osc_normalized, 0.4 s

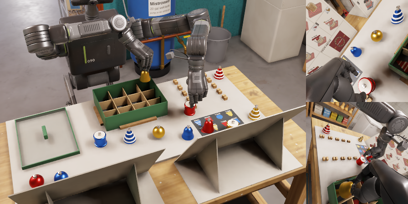R 399 133 1022, 3 2 -100, 70 71 4, 1, tips 15 34 125, 16 55 126, 7 45 63, -10 42 56, -22 42 51. L 596 253 963, -25 9 -96, -91 33 27, 29, tips 15 -16 124, 15 -78 125, 6 -44 74, -10 -40 66, -21 -39 59. Base. Camera 1575 -297 1852, -72 28 -63, 37 93 -1

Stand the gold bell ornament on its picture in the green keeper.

[0.011, 0.001, -0.157, 0.025, -0.015, 0.001, 1.00, 0.000, 0.000, 0.000, 0.000, 0.000, 0.000, 0.000, 0.000, 0.000, 0.000, 0.000, 0.000, 0.000, 0.000, 0.000, 0.000, 0.000, 0.000, 0.000, 0.000, 0.000, 0.39, 0.000, 0.000, 0.000, 0.000, 0.000, 0.000, 0.000, 0.000, 0.000, 0.000, 0.000, 0.000, 0.000, 0.000, 0.000, 0.000, 0.000, 0.000]
